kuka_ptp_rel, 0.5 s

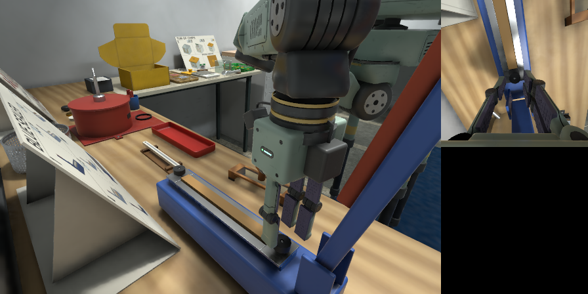R joints 29 113 -86 81 -68 97 153, 766 141 927, 0 0 -100, -99 15 0, 34. Torso joints 553. Base. Camera 979 268 1161, -57 -69 -46, -77 64 0

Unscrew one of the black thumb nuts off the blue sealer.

PTP_REL {A1 0.18, A2 -1.00, A3 -0.29, A4 0.90, A5 -0.84, A6 -0.67, A7 0.09}
GRIP(30.8)
